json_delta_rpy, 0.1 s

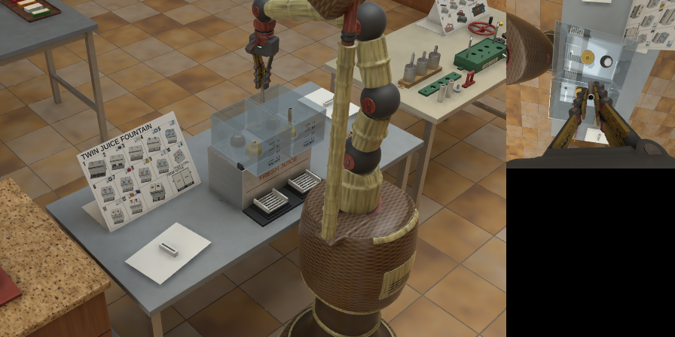R 480 7 464, 2 -1 -100, 96 26 1, 11. Base. Camera -985 1368 1616, 59 -53 -61, -66 -75 1

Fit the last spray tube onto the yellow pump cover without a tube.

{"arm": {"position": {"x": -7.1, "y": 16.6, "z": -13.8}, "rotation": {"roll": 0.1, "pitch": 0.0, "yaw": 1.4}, "grip": 0.05}}
